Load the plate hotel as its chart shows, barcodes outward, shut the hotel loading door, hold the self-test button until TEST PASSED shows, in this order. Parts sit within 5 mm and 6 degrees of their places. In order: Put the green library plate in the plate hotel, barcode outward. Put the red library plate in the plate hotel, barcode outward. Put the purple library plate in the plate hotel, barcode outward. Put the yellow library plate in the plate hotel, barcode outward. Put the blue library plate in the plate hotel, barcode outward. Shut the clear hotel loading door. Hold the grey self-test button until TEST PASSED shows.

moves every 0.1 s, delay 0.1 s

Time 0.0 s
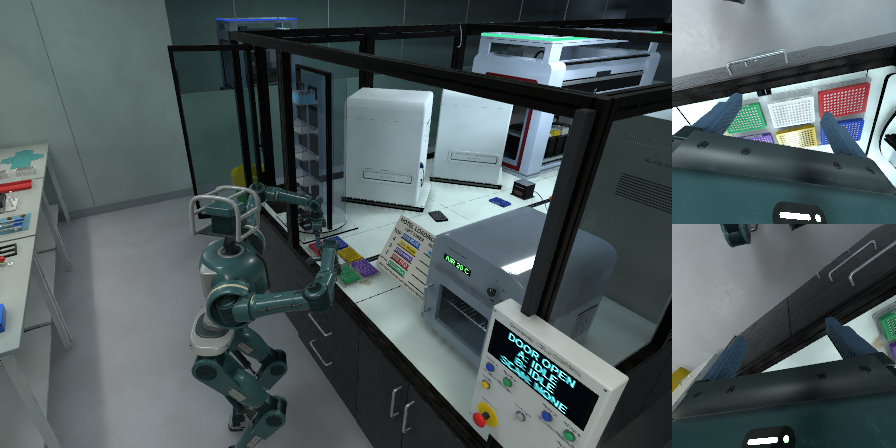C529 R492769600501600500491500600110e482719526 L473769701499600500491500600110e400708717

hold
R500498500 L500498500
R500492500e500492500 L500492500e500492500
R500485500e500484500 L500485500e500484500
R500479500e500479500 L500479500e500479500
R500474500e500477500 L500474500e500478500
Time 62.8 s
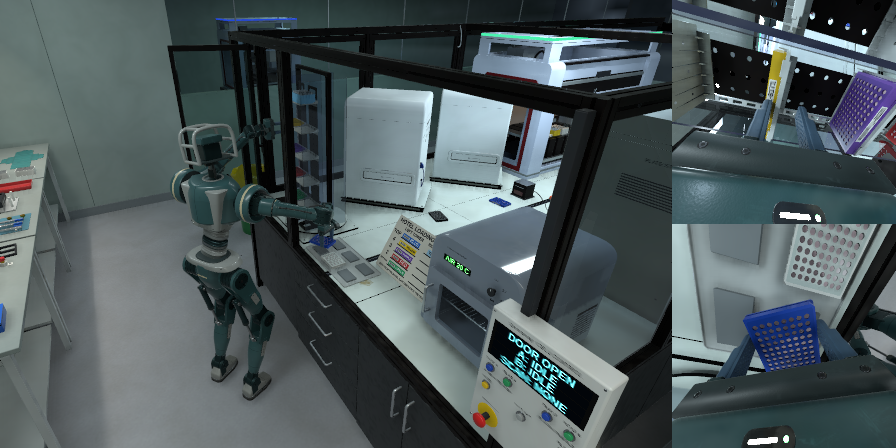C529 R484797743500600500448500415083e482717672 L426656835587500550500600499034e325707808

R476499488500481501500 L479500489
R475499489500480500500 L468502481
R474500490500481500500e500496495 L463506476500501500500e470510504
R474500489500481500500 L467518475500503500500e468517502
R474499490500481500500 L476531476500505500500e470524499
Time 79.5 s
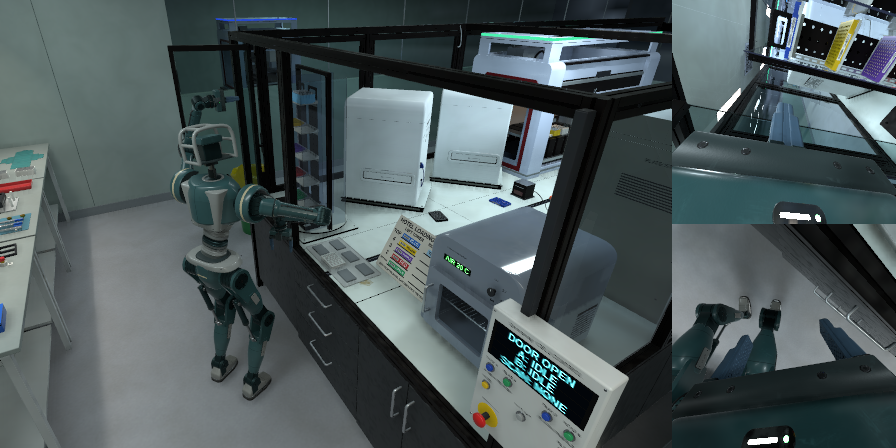C529 R424797725500600500598500480094e481721680 L361614825584500555500600500000e289682805

L445511505499498500500
L444510504500498500500
L443510504500498501500
L444511504500498501500e462514482
L444511505500498500500
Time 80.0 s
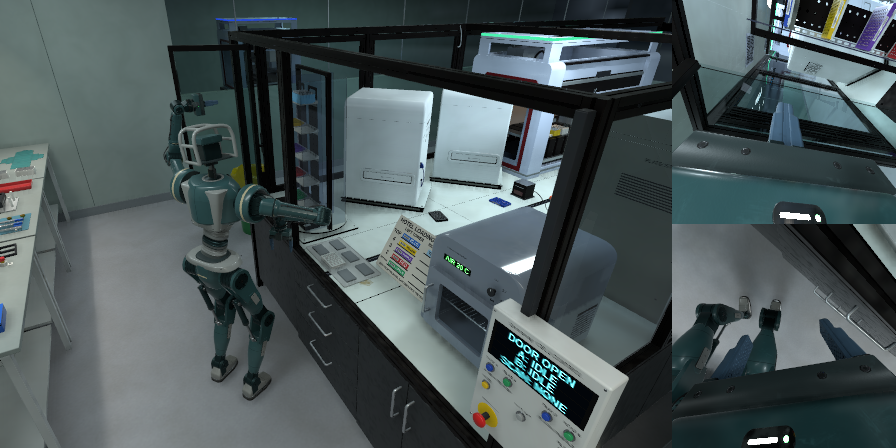C529 R424797725500600500598500480094e481721680 L331620827582500558500600500000e270692801

L444511505500498500500
L444511505499498500500
L443511505499498500500
L443511505500498500500
L443512505500497500500
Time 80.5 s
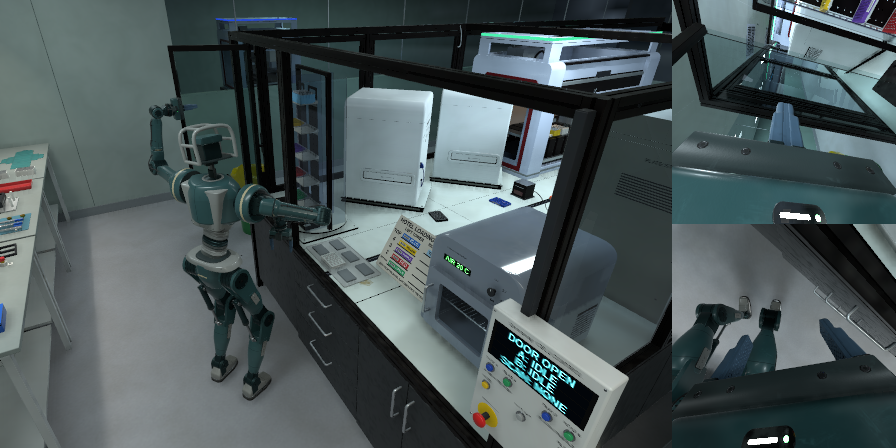C529 R424797725500600500598500480094e481721680 L300626829580500561501600500000e251700788

L444512504e483507481
Re499502500 L445511504500498501500e495506494
L447511507500498501500e499503499
L453510512499497500500
L468507517499498500500
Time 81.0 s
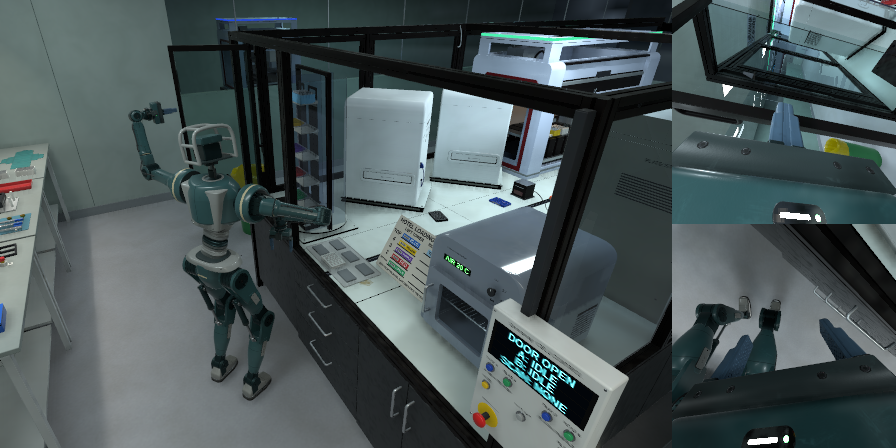C529 R424797725500600500598500480094e481721680 L271631832577499563500600501000e244703780

L482504523e481486472
L488503525e475476457
L489503525e482470462
L492501527
L498501531500499500500
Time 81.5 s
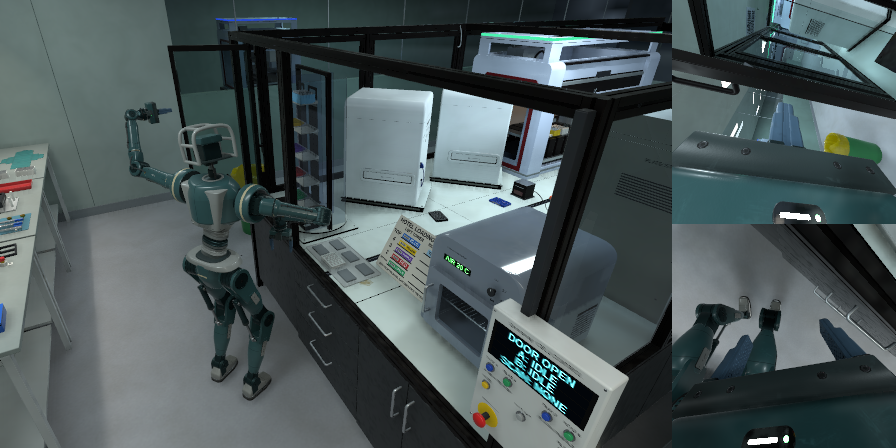C529 R424797725500600500598500480094e481721680 L262633843577500564500600500000e236694766

L501501531
L513500526
L526500520
L531500514
L526500508
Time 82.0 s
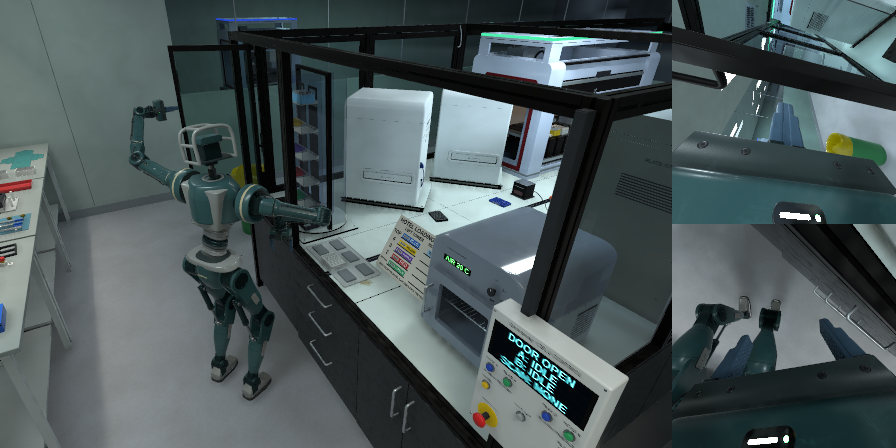C529 R424797725500600500598500480094e481721680 L270633857577500564500600500000e238683766

L515501503
L505501501
hold
L500500500
L501500497
L506500479500503500500e495520501
